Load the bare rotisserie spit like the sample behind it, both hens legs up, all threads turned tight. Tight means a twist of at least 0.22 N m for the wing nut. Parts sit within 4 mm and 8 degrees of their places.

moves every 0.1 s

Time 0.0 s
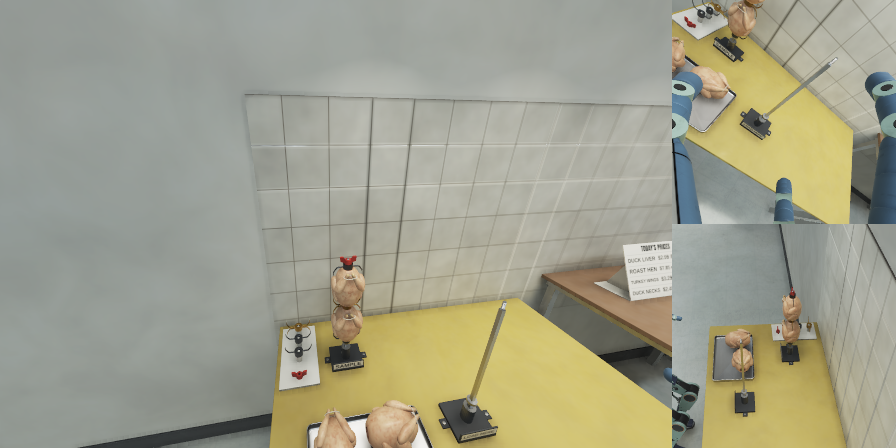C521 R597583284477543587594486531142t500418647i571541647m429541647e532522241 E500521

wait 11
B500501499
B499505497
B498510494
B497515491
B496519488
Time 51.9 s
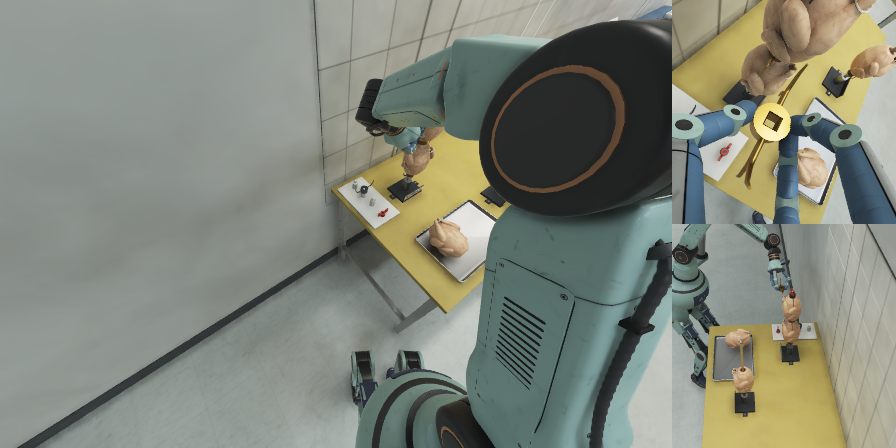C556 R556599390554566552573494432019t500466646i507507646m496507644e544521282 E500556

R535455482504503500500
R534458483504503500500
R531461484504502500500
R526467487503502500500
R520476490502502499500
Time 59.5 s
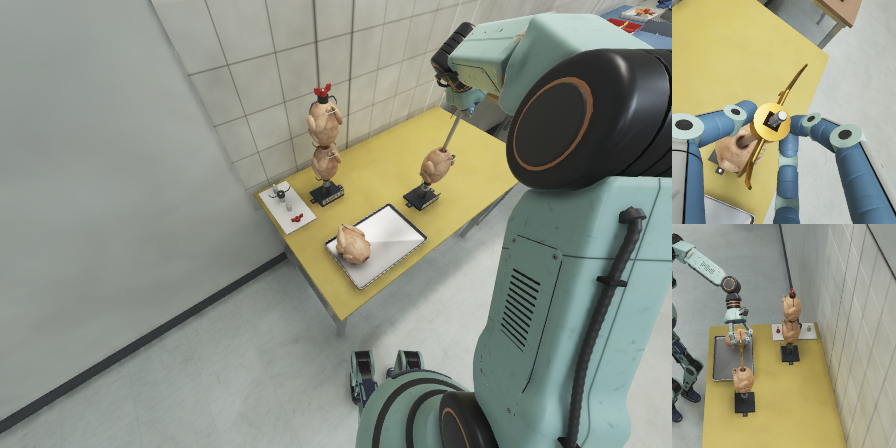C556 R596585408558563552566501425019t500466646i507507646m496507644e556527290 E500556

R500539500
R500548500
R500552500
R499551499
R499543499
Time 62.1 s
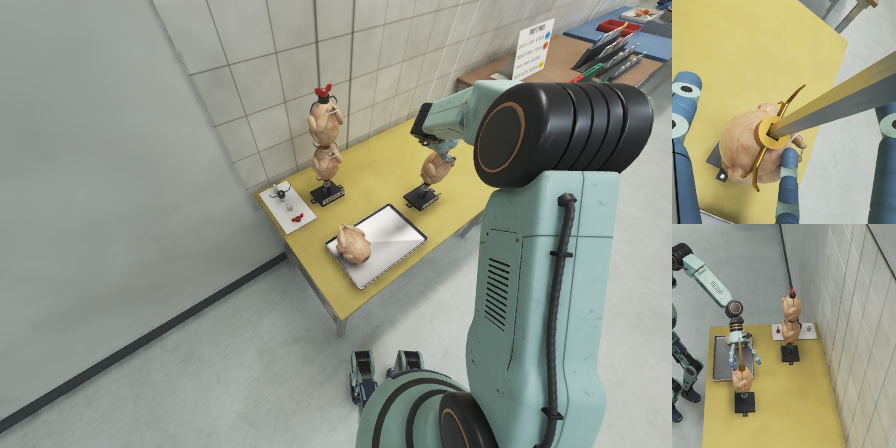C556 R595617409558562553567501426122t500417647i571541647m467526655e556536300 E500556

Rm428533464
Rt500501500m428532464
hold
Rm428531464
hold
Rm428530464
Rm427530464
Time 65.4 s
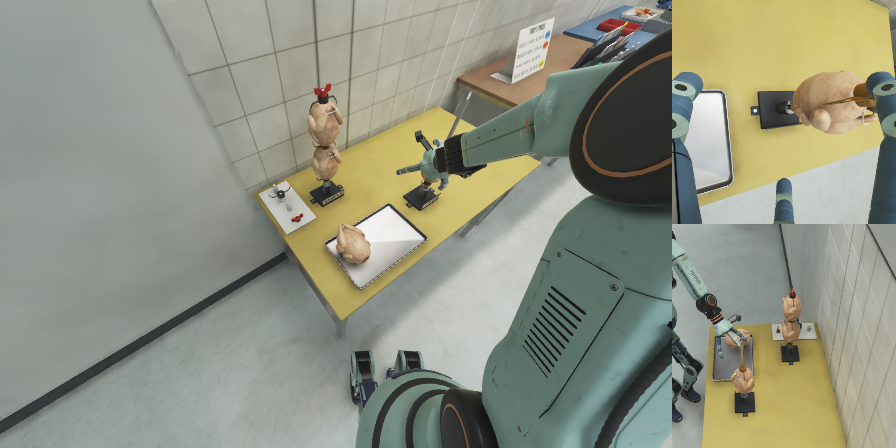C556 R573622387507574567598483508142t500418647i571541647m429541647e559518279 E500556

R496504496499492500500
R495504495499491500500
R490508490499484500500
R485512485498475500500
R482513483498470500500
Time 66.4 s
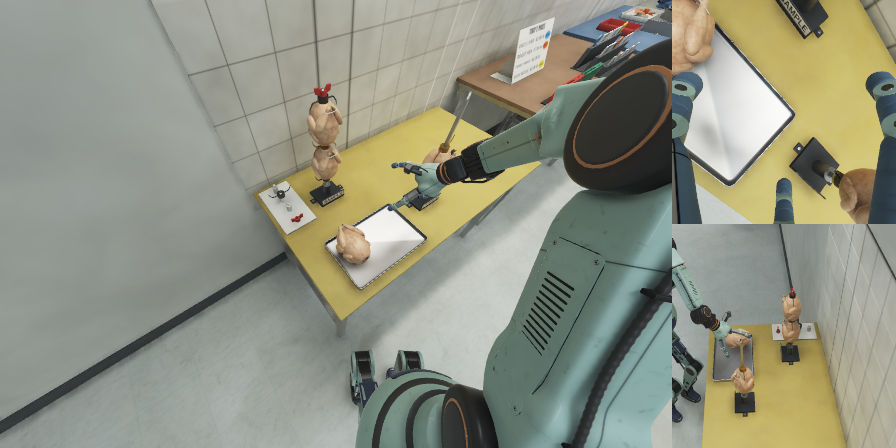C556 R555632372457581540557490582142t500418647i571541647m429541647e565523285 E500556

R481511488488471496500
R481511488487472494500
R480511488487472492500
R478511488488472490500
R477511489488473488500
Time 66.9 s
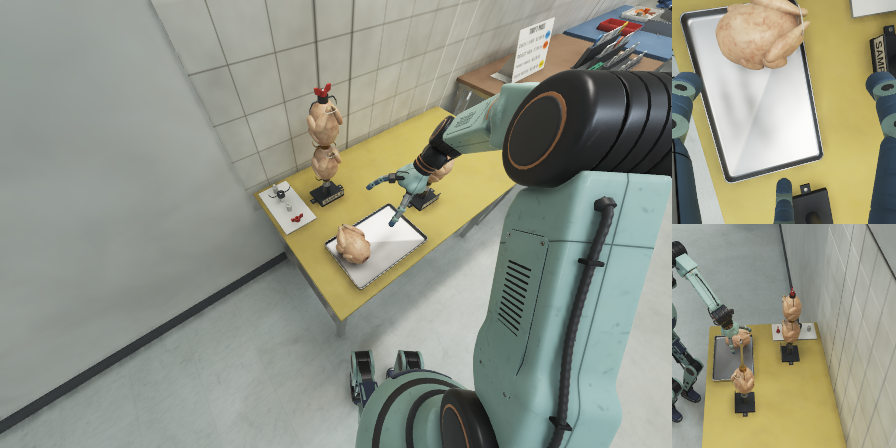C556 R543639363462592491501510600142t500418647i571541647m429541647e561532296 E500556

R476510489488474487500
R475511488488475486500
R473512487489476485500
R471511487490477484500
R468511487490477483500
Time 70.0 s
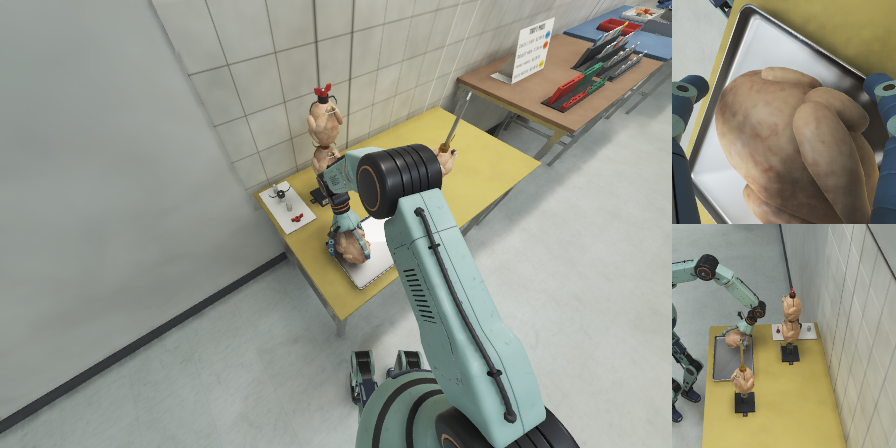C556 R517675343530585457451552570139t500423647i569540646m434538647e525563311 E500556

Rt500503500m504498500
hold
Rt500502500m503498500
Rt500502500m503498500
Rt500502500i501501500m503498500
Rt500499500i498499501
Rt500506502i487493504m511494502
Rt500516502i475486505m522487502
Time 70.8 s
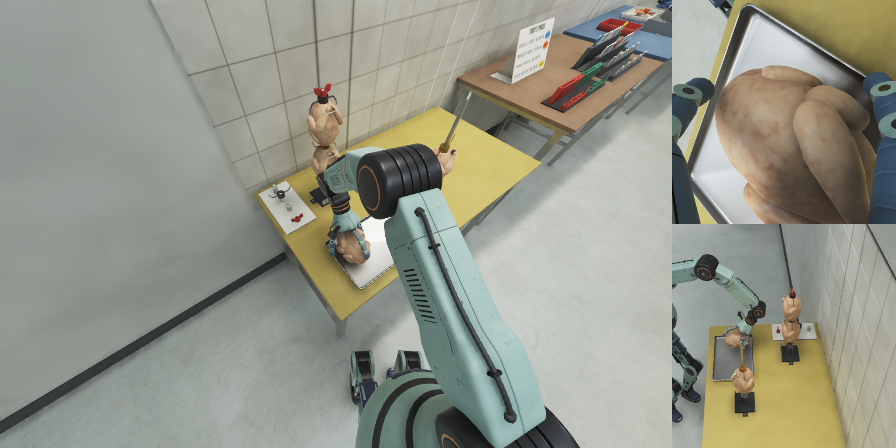C556 R517675343530586457451552570131t500428648i569539648m441534647e525563311 E500556

Rt500523502i466481505m531482500
Rt500520501i467483504
R501498501t500521499i468484501m522490498
R501488500t500521499i470485501m520493498
R500476500i473483501
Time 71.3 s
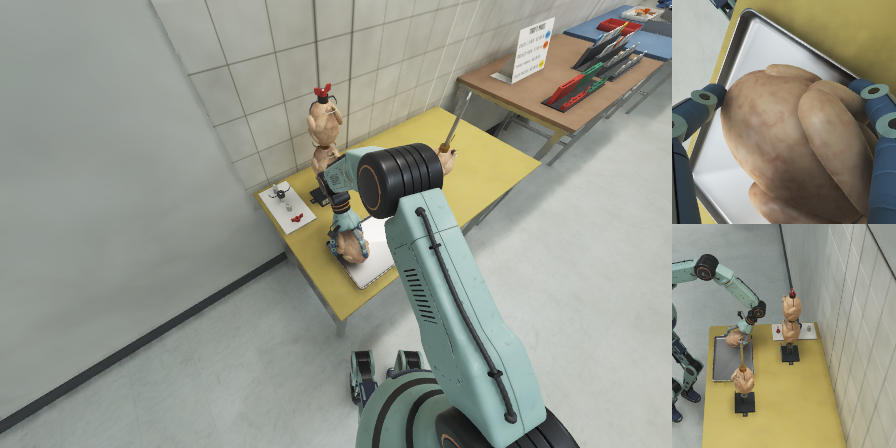C556 R517673343530585457451552570106t500440649i559534649m452526648e525562311 E500556

R501466501m522491498
R503459504501501501500t500504500i474490500m527491497
R510454510503504502500i477494500m528490496
R518451516505506503500t500513497i473490494m529484491
R525450520507507505500t500515496i474490494m526484491
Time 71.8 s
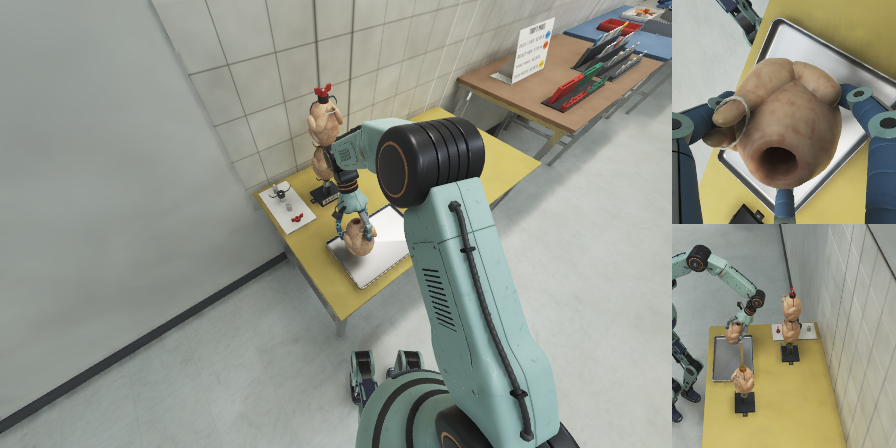C556 R521651348525588460453547575086t500452648i550526650m458525648e532547305 E500556

R528449523508508507500m526484491
R528449523509508508500t500512497m526484492
R527447523510508510500t500512498
R526446522511507512500i475490496
R526446521511505513500
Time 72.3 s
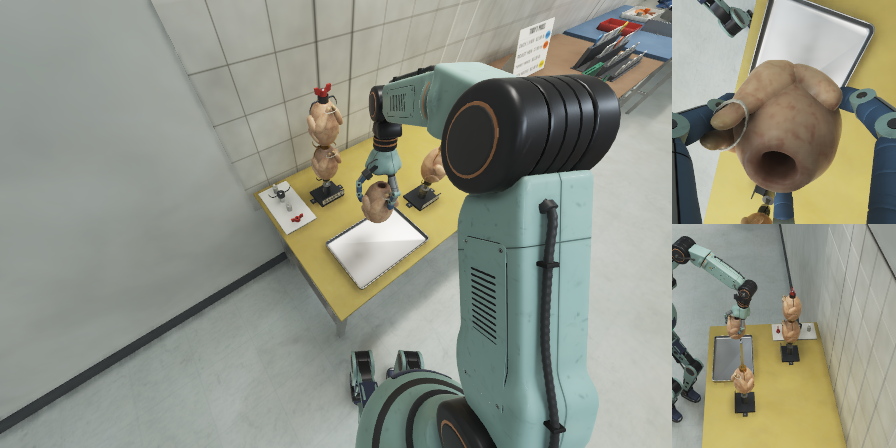C556 R534627359506596473458527587085t500452647i548527648m457524647e546532296 E500556

R526447521512504514500
R526448522513504515500
R528449523514503515500
R530450524516502515500
R531453524517501514500
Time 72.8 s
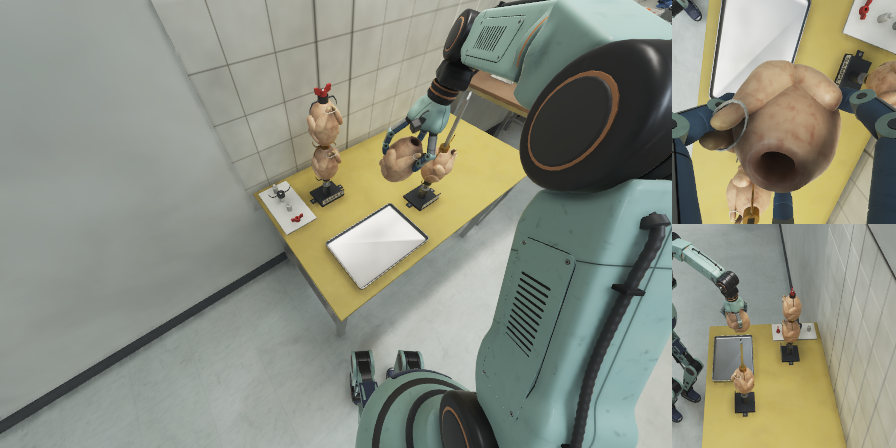C556 R550596374474597501462489592085t500452647i547527648m457523647e558524287 E500556

R533454525518500513500i477491497
R535457527519499512500
R537460528520498511500
R538462529521498510500
R539464530522498508500
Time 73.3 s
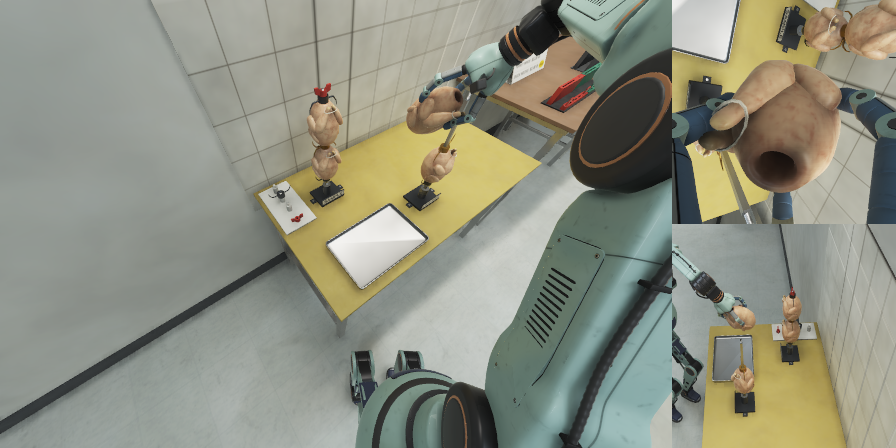C556 R569572390454582533466449579085t500452647i547527648m457522647e570526287 E500556

R540467530523498506500
R540468530524497505500
R538472528523497503500t499514499m528488493
R534477525521498501500
R526482520517498500500
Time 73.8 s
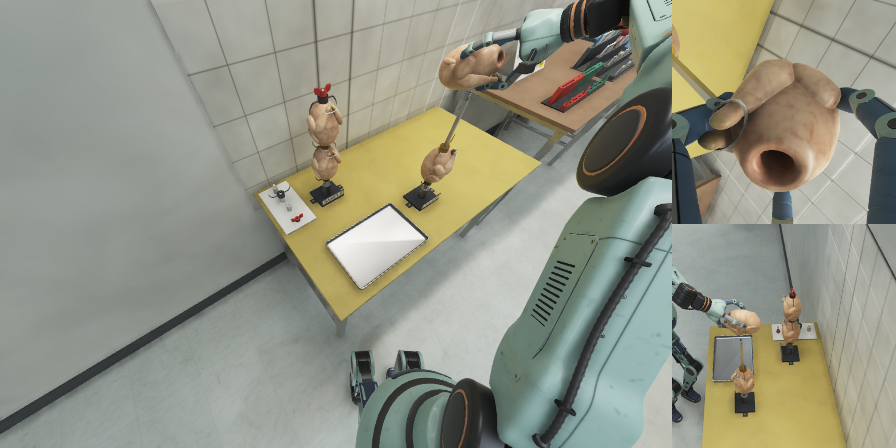C556 R588557405446561558467422553085t500451647i547527648m457522647e584536294 E500556

R518487514512498500500
R510493507507499500500
R503497502
Rt499514498i478492497m528488492
hold
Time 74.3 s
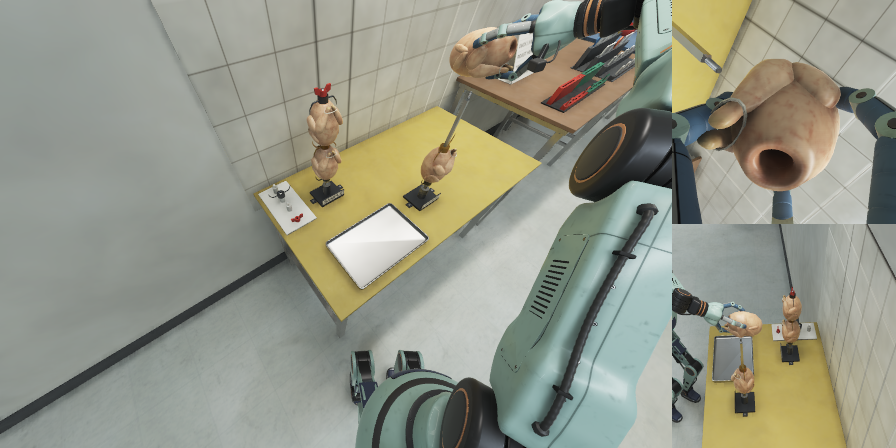C556 R594553411445553565465415540085t500451647i548526648m457522647e588542297 E500556

R499499499500500502500
R496501495497501505500
R492505490494501508500
R488508485492501511500
R485511482489501514500
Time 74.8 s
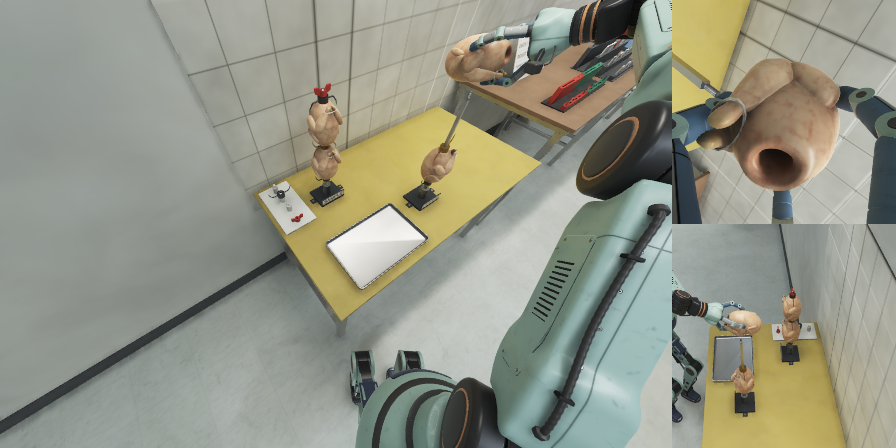C556 R591555407440551561476415547085t500450647i548526648m458522647e586538294 E500556

R482516480486502517500
R481519479484502518500t499514498i479493497m529488492
R481520479484502518500t499514498
R481522479484501517500t499514498
R482523479483501517500t499514499
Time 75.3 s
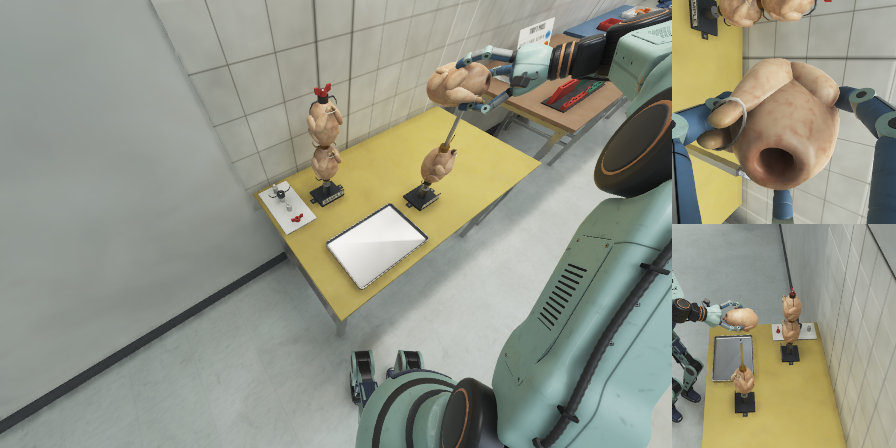C556 R581565397428546551502427568085t500450647i548526648m458522647e583532290 E500556

R482524480482502516500t499515499i482493498m527487492
R482525480482502516500t499522497i485490497m521484492
R483527480482502516500t500529492i478484491m518485492
R484530482481502515500t500524493i478485490m514490495
R484529483481501514500t500497503i502500503m491505508
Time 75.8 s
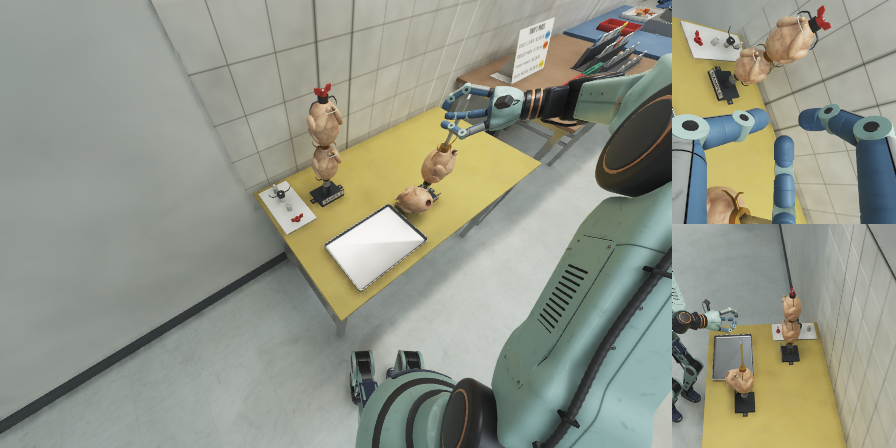C556 R570580385416536539525462589014t500481641i515509640m492505637e581531289 E500556

R489518489488500508500t500493506i507504507m490506510
R496505497496500502500t500494505i507504507m492505508
Ri500500502
Rt500505500i496498500m503498500
R500500500500500500500t500505500i496497500m504498500
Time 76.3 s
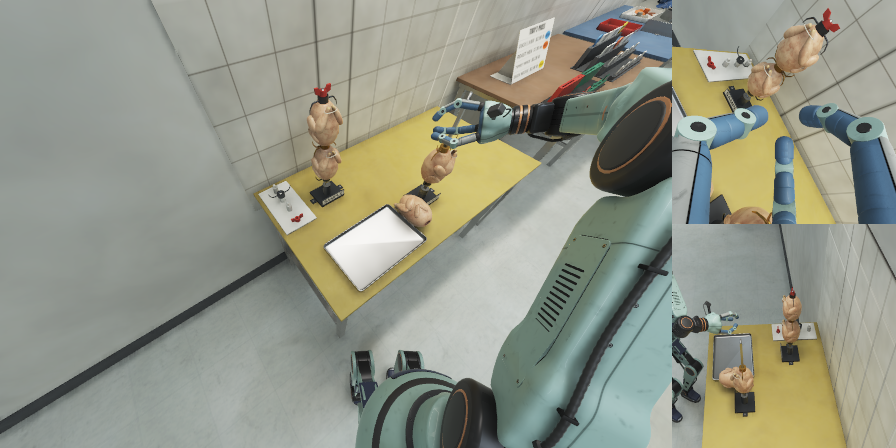C556 R568585382413534536528474592029t500475646i521512647m484510646e581531290 E500556

Rt500505500i496497500m504498500
Rt500504500i496498500m504498500
Rt500504500i496498500m504497500
Rt500504500i496498500m504497500
Rt500504500i496498500m504497500
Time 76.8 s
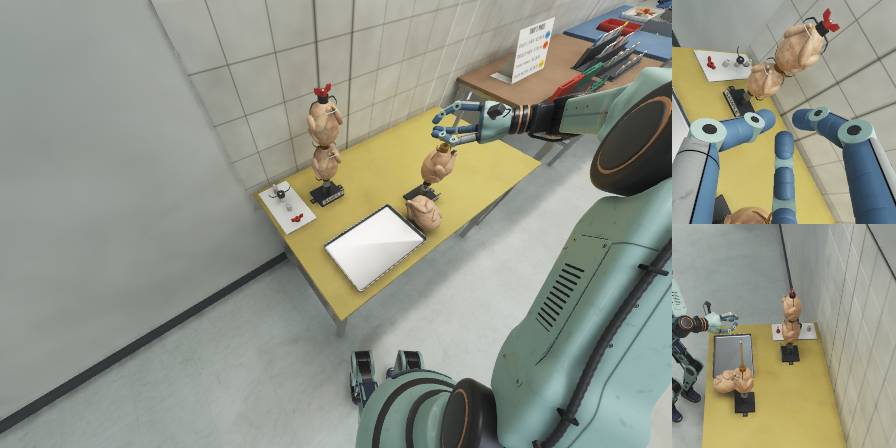C556 R568585382413534536528474592014t500483646i514508647m490506647e581531290 E500556

Rt500504500i496497500m504498500
Rt500504500i496497500m504498500
Rt500504500i495497500m504498500
Rt500504500i495498500m504498500
Rt500504500i495498500
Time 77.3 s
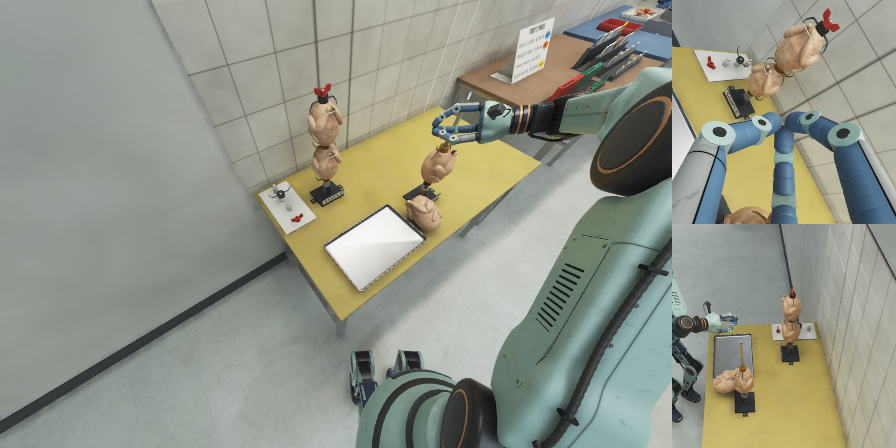C556 R568585382413534536528474592003t500489646i509505647m494503647e581531290 E500556

R499501499499500499500t500494500i506504499m491505499
R495505494497501496500t500483500i517510499m480511499
R489509488494503492500t500471500i527516499m472516499
R482513481491503487500t500468500i533519500m466520500
R476517476490502483500t500462500i534520500m465520500
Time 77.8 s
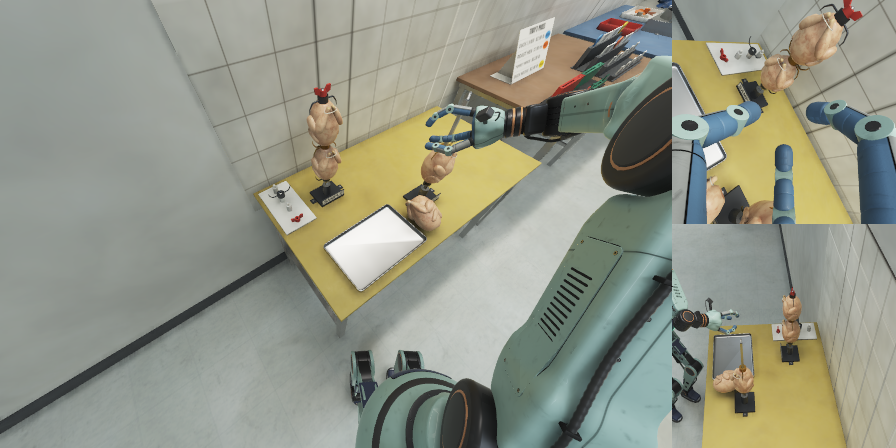C556 R563589377419547535528478594057t500463647i532518647m469518647e576525285 E500556

R470520471490501477500t500460500i535520500m465521500
R465523467490498473500t500468500i526515500m473515500
R461525465492495470500i518510499m482511499
R459526464495492469500t500491499m491505499
R460527462498489470500t500495499
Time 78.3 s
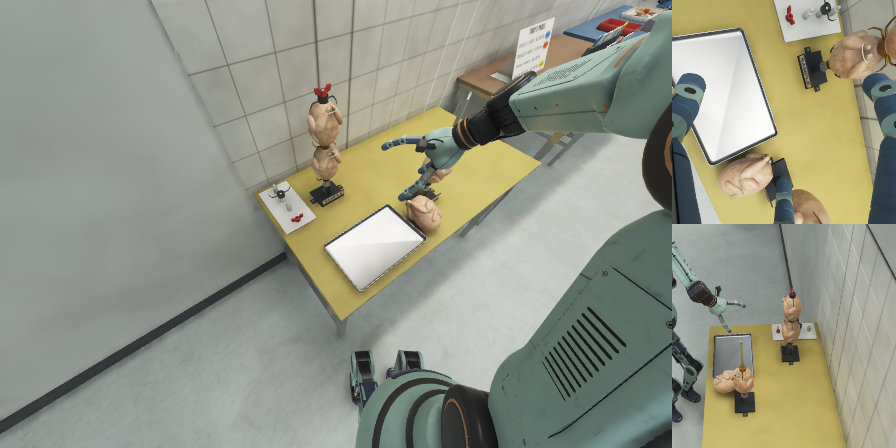C556 R547602361447581524516481597142t500420647i569540647m431540647e559512268 E500556

R463529462500487471500t500497499
R466531461501485471500t500501500
R469532461502484472500t500501500
R473533461503483475500
R478533463503482477500
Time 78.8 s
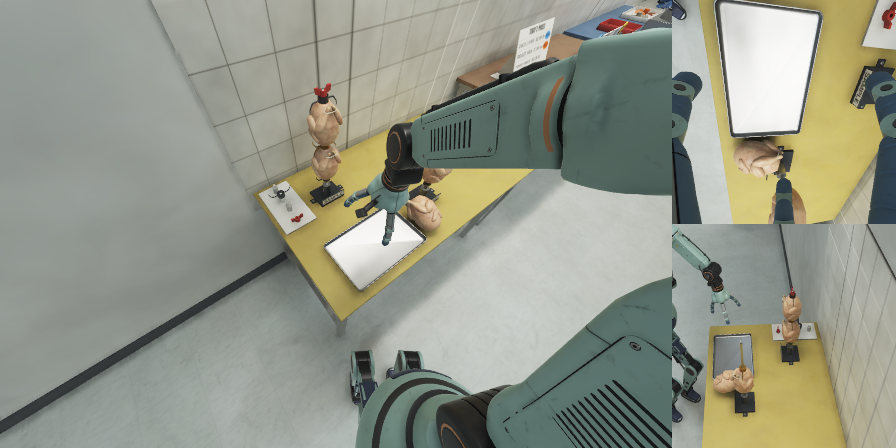C556 R527621337495598520475480595142t500418647i571541647m429541647e551508258 E500556

R484529468503484480500
R489525474503486484500
R493519480502488488500
R495514486501492492500
R498507493500496496500
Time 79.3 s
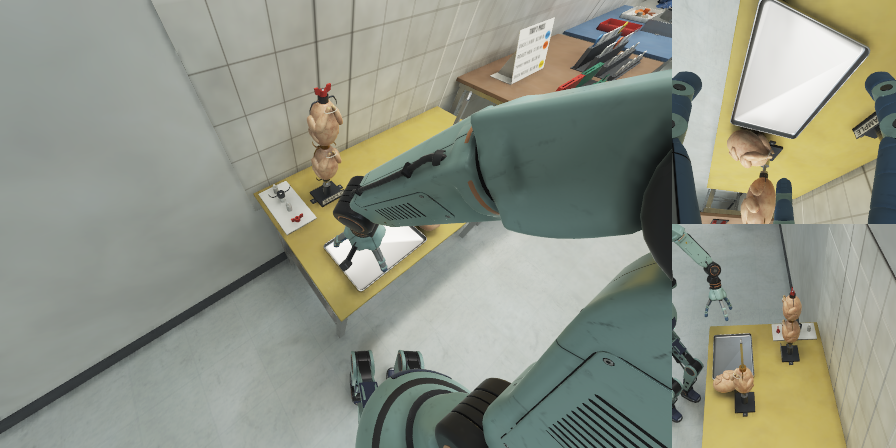C556 R521634324516595526448486584142t500418647i571541647m429541647e545510260 E500556

R500502498
hold
hold
hold
B501499501
B502496501
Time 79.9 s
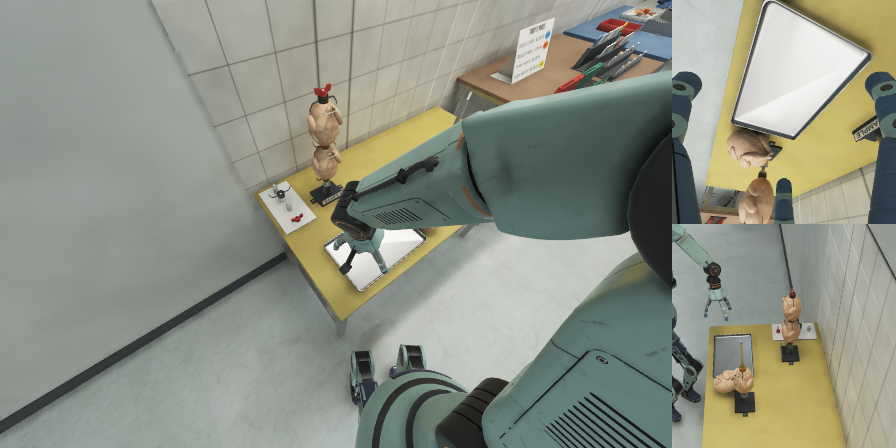C556 R521634323517595526447487584142t500418647i571541647m429541647e545510260 E500556

B503493502
B504490503
B505488504
B506486505
B507483506
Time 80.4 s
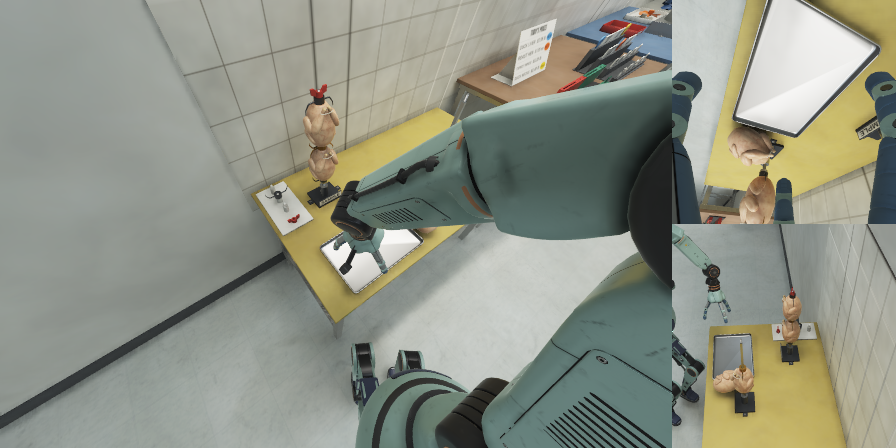C556 R521634323517595526447487584142t500418647i571541647m429541647e545510260 E500556

B508481507
B509479507
B510476508
B511474509
B511472509
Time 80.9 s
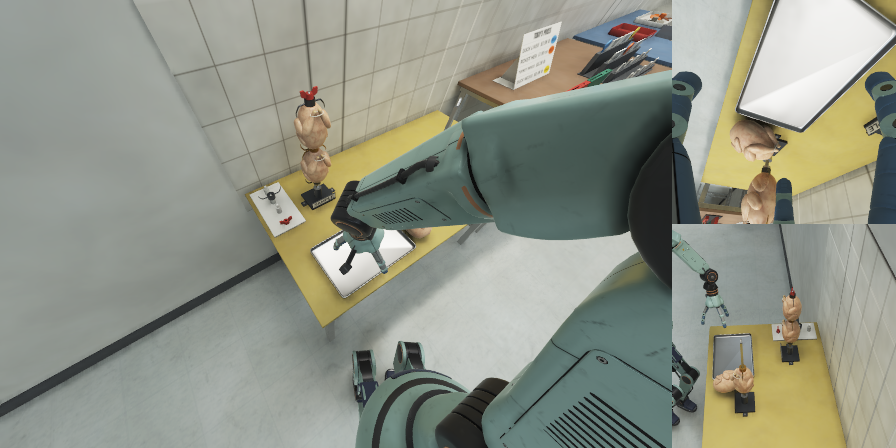C556 R521634323517595526447487584142t500418647i571541647m429541647e545510260 E500556

B512471510
B513469511
B514467511
B515466511
B515465512
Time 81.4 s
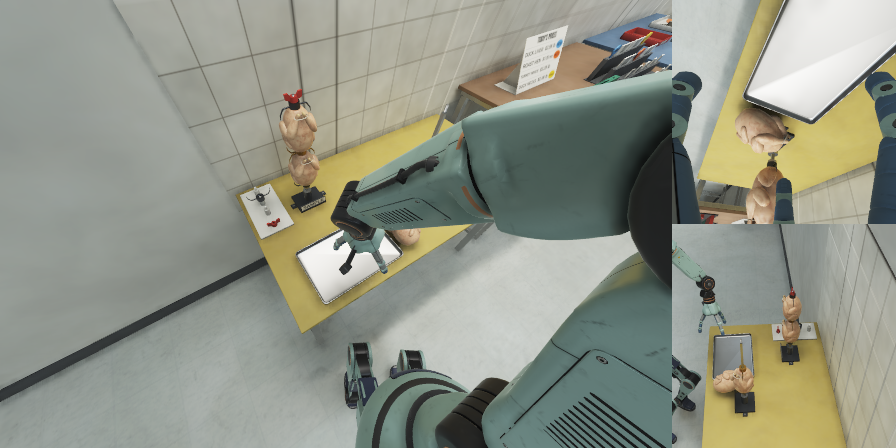C556 R521634323517595526447487584142t500418647i571541647m429541647e547510261 E500556

B515464513
B516463513
B516462513
B517461513
B517461513
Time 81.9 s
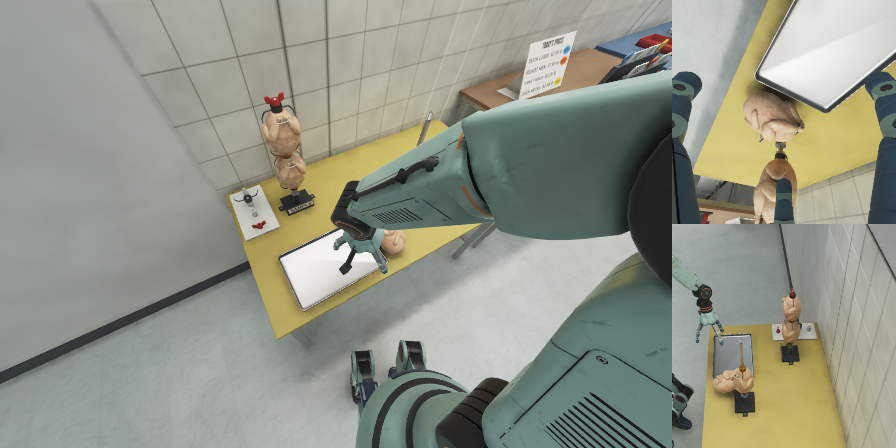C556 R521634323517595526447487584142t500418647i571541647m429541647e547510261 E500556

B517461513
B517461513
B516461513
B516461514
B516462513
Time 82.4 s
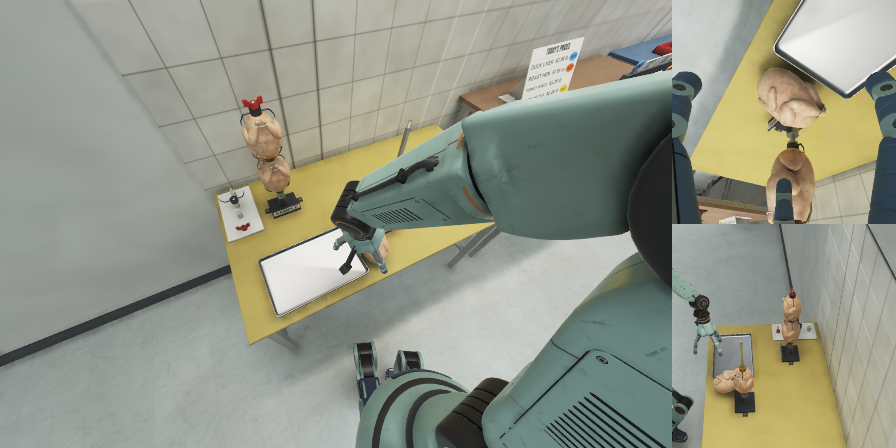C556 R521634323517595526447487584142t500418647i571541647m429541647e545510260 E500556

B517462513
B516463513
B515464513
B515465512
B514466511
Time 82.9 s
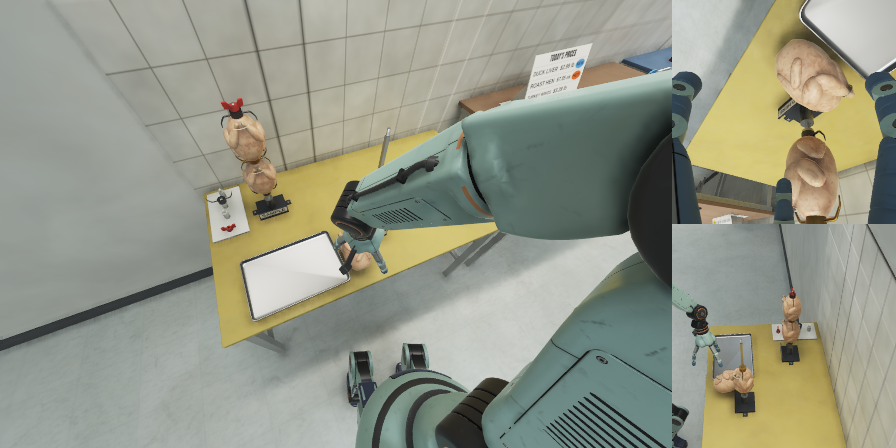C556 R521634323517595526447487584142t500418647i571541647m429541647e545510260 E500556

B514468511
B513470510
B512471510
B511473509
B510476508
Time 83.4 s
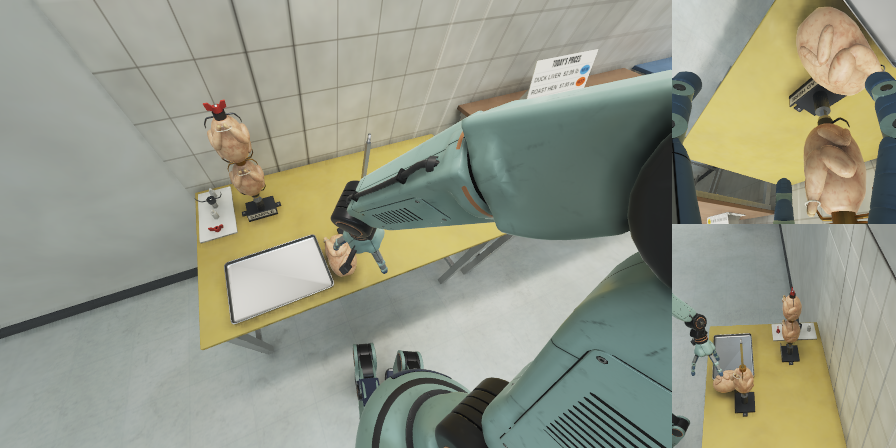C556 R521634323517595526447487584142t500418647i571541647m429541647e546510261 E500556

B510478507
B509480507
B508481507
B506484506
B505487504
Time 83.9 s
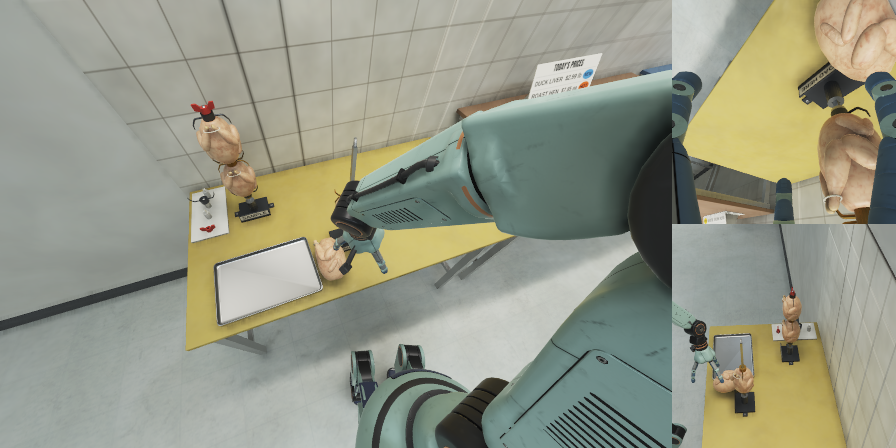C556 R521634323517595526447487584142t500418647i571541647m429541647e545510260 E500556

B504489503
B504492503
B503495502
B501497501
hold
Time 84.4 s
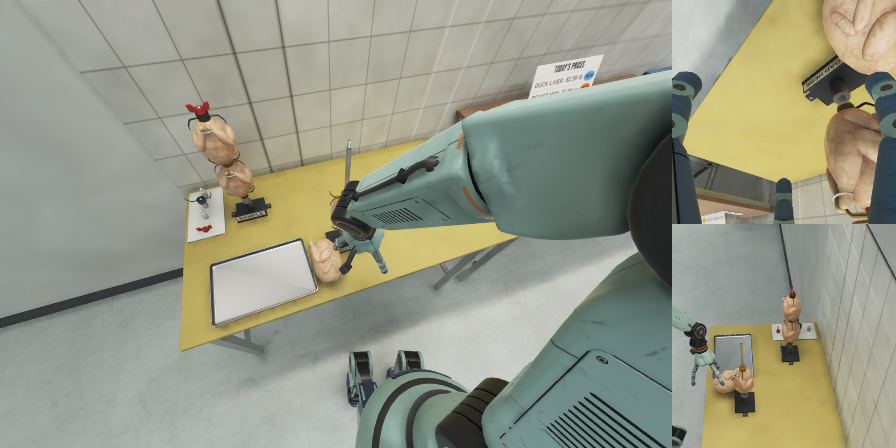C556 R521634323517595526447487584142t500418647i571541647m429541647e545510260 E500556

hold
hold
hold
R490505500499499500500
R479511500499498501500
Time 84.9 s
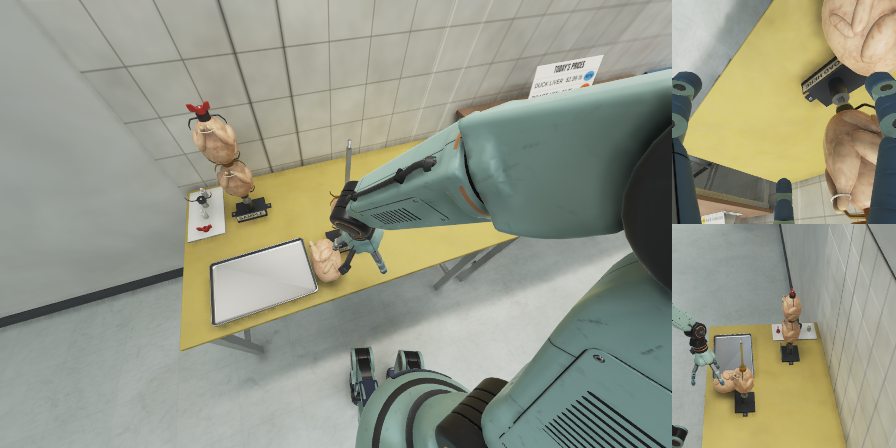C556 R520635323517595525446487583142t500418647i571541647m429541647e544510261 E500556

R468517501498498501500
R461520501498498501500
R458521501498497501500
R460520501499497502500
R466518501
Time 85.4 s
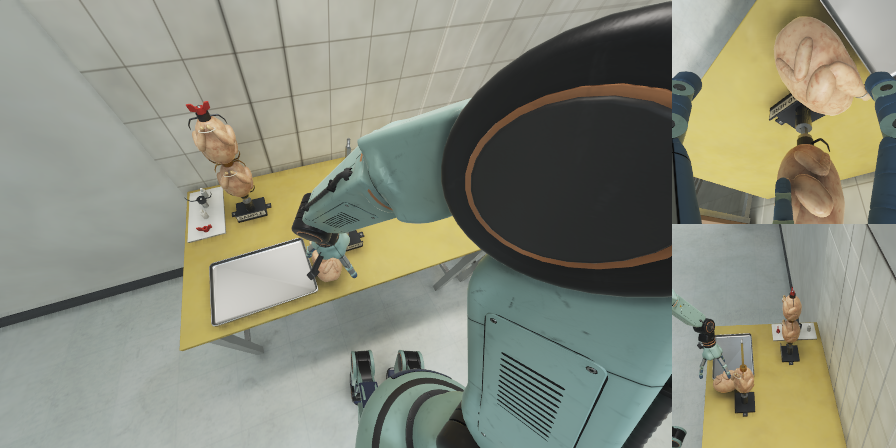C556 R499645324514596523443489581142t500418647i571541647m429540647e531518272 E500556

R474514500499499502500
R486507500
hold
hold
hold
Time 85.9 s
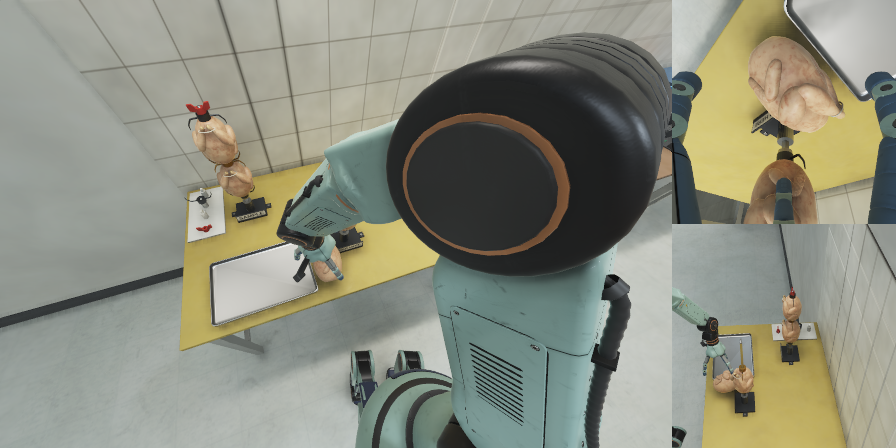C556 R492649323513597522443489581142t500418647i571541647m429541647e526521274 E500556

hold
R500502501
R501511502
R502521504
R503528506501501500500
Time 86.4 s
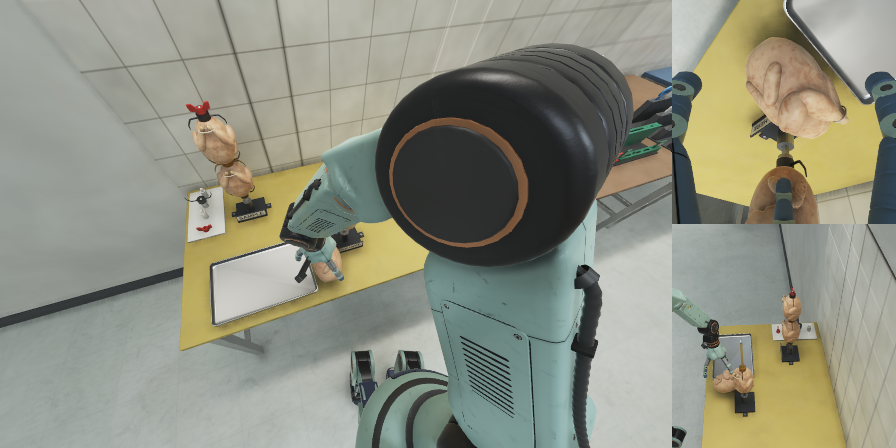C556 R493653324513597522443489581142t500418647i571541647m429541647e524523277 E500556

R504532506
R504534506
R504533506500501500500
R503530506
R503525505501500500500
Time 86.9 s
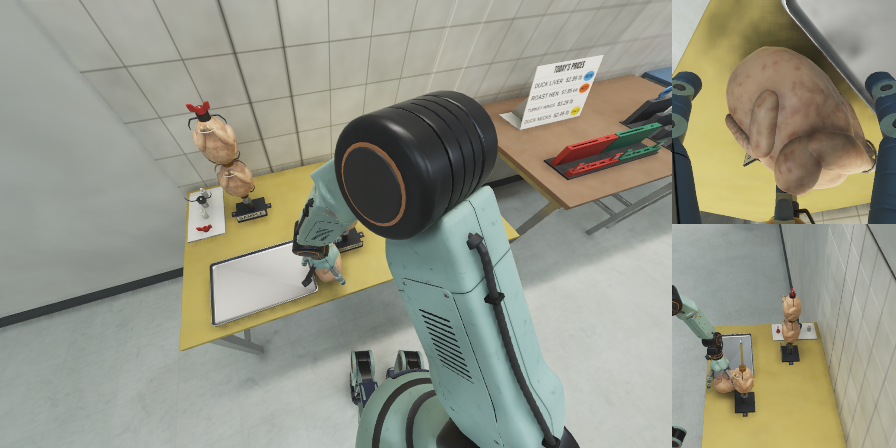C556 R495672328513597523444489582142t500418647i571541647m429541647e517534287 E500556

R502514502
hold
R500500500
hold
Rt500505500i496498500m504498500
hold
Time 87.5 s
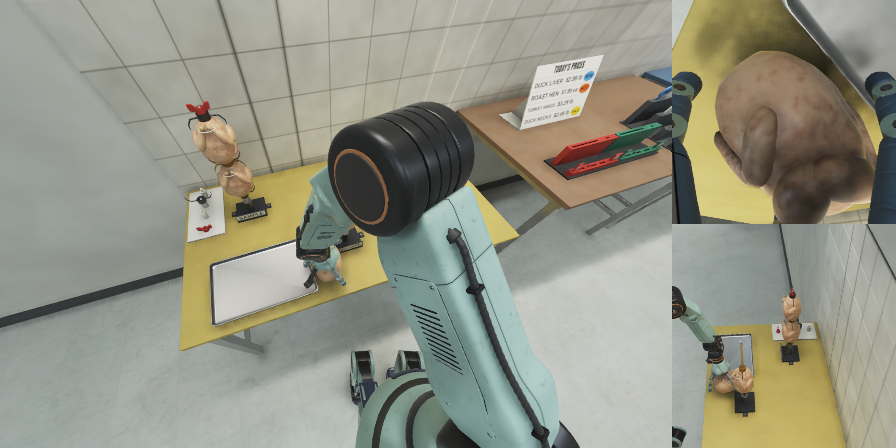C556 R495676329513596523444488582142t500421647i568539647m431540647e516537289 E500556

Rt500505500
Rt500504500i497498499m503498499
Ri497498500m503498500
Rt500503500i496498500m503498500
Rt500503500i496498500m504498500
Rt500503500i496498500
Rt500503500i496498500m503498500
